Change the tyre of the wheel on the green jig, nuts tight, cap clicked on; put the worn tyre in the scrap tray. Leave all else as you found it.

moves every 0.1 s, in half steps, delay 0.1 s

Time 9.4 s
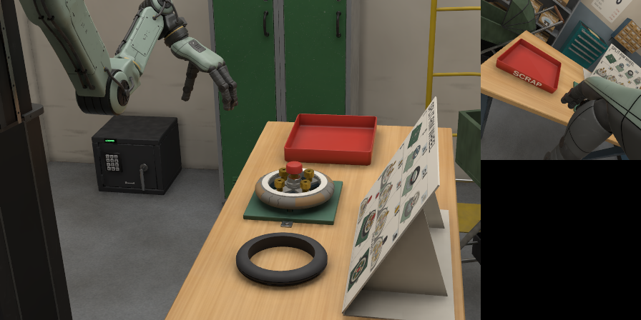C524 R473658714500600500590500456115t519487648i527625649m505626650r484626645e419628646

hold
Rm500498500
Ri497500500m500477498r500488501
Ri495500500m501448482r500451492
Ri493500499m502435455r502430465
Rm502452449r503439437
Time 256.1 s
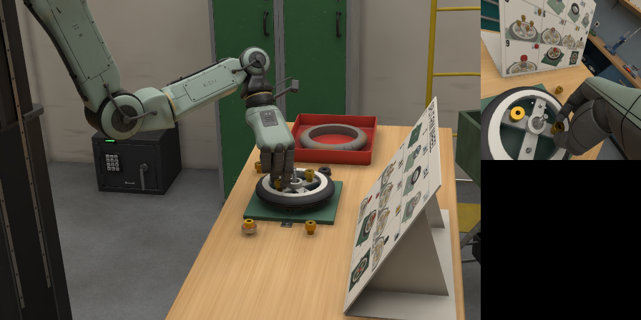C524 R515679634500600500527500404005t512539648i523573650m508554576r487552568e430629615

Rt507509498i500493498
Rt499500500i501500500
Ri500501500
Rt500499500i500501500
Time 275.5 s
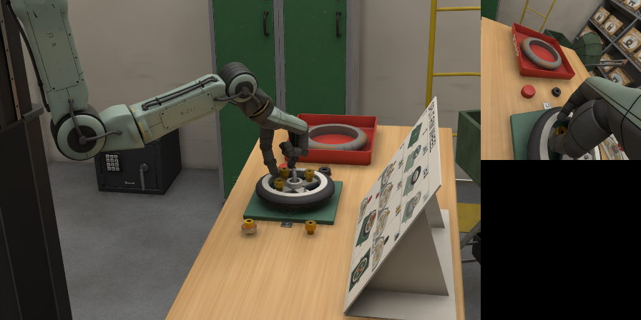C524 R516678651500600500584500554015t519532649i520580650m508552590r487548579e414633602

R519502455t501501500
R541502479t499500500
R542502512i500496499
R515498538
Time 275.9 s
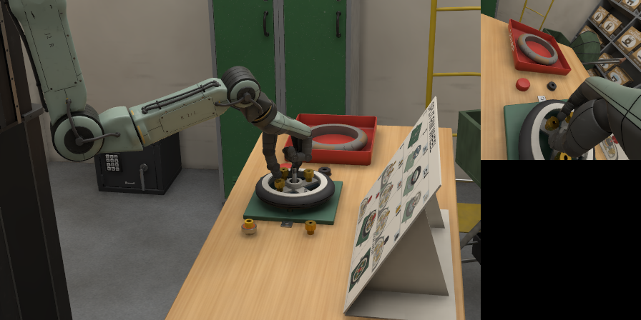C524 R520679645500600500584500554014t520533649i520580651m508552590r487548579e414633601

R481498545
R459498521t505503500
R457498490t507507499
R483502462
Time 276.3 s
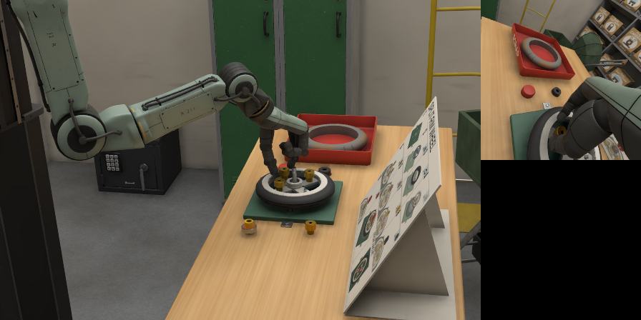C524 R516678651500600500584500554015t519532649i521579650m508552590r487548579e414633602

R517502454t500501500
R541502479t499499500
R542502512
R517498538
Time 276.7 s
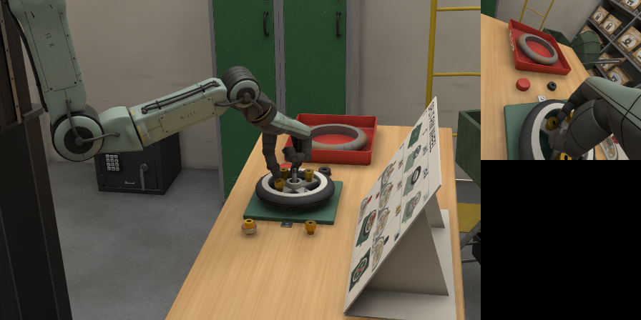C524 R520679645500600500584500554014t520533649i521580650m508552590r487548579e413633601

R481498543
R459498521
R457500490t506507500
R485502462
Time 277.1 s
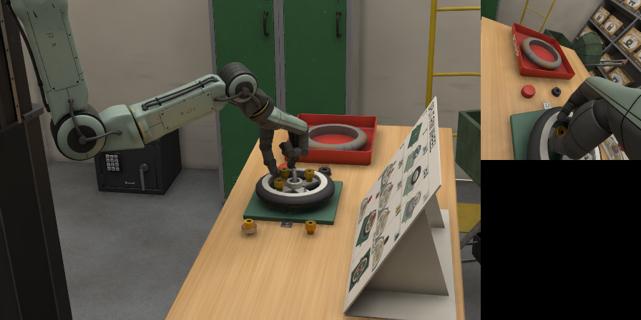C524 R516678651500600500584500554015t519532649i521579650m508552590r487548579e414633602

R517500454t501501500
R541502479
R542502512
R517498538
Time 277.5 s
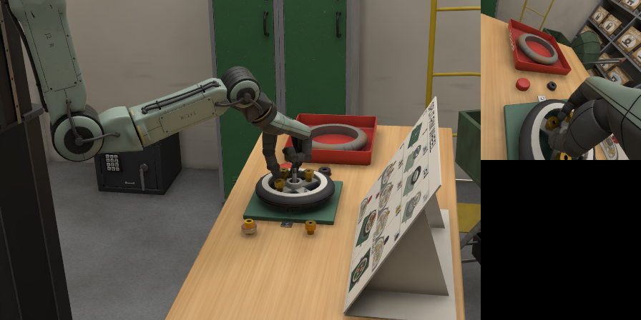C524 R520679645500600500584500554013t520534649i521580650m508552590r487548579e413633601

R481498545
R459500521
R457500490t506507500
R483500462t502503500
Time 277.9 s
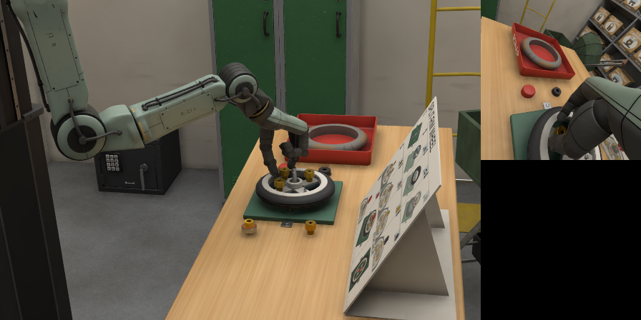C524 R516679651500600500584500554015t519532649i521579650m508552590r487548579e414633602

R517500454t500501500
R541502479t499500500
R542502512
R517498538
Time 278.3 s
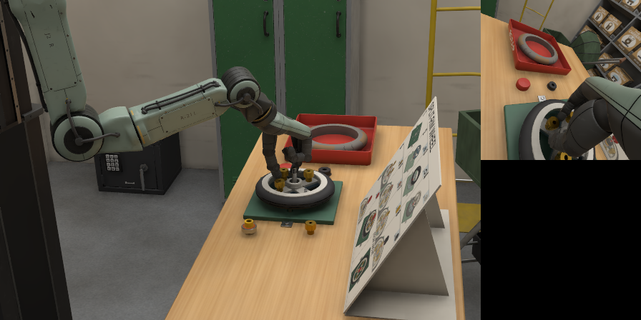C524 R520679645500600500584500554013t520534649i521580650m508552590r487548579e413633601

R481498545
R459500521
R457500490t507507499
R485500462t503503499
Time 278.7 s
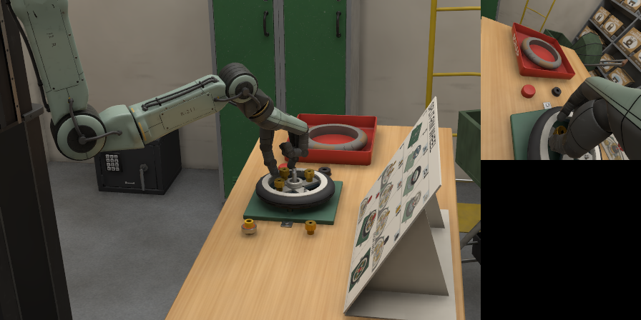C524 R516679651500600500584500554015t519532649i521579650m508552590r487548579e414633602

R517500456t501500500
R541502479t499499500
R542502512
R517498538
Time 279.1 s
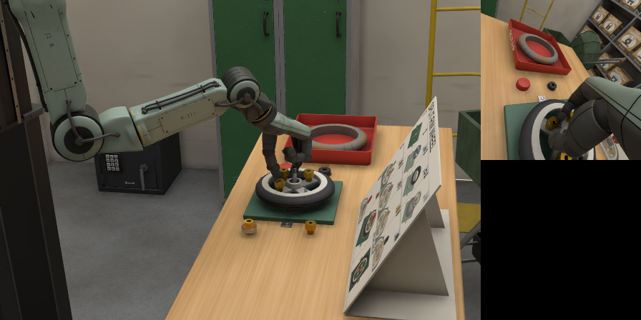C524 R520679645500600500584500554014t520533649i521580650m508552590r487548579e413633601

R481498543
R457500520t504504500
R455500489t506507500
R485500462
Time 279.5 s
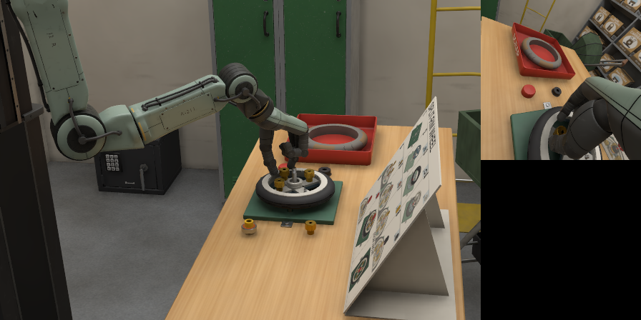C524 R516679651500600500584500554015t519532649i521579650m508552590r487548579e414633602

R519500455
R541502479t499500500
R542502512t499499500
R517498538
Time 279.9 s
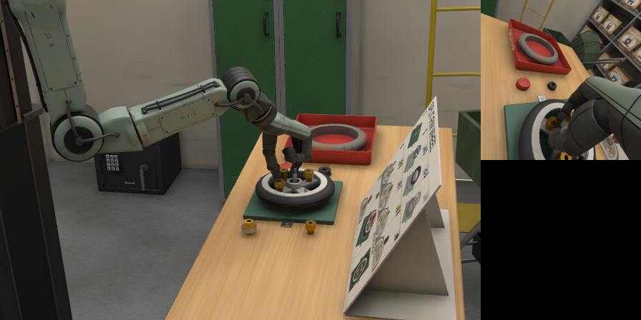C524 R520679645500600500584500554013t520534649i521580650m508552590r487548579e413633601

R483498546
R468500527t504503499
R473500503t508507499
R493502484t504505499
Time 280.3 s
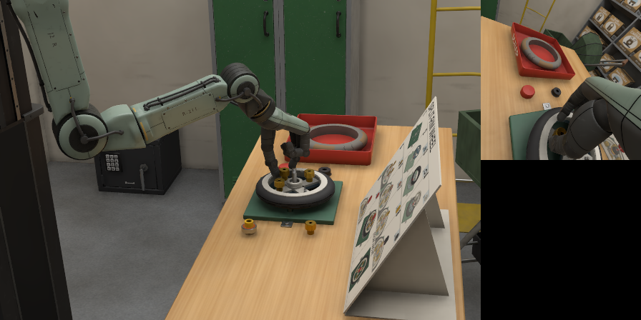C524 R517679651500600500584500554016t518531649i521579650m508552590r487548579e415633602

R508504477500496500500t501501500
R509502483500476500500t499500500
R503500494500454500500
R500500498500444500500
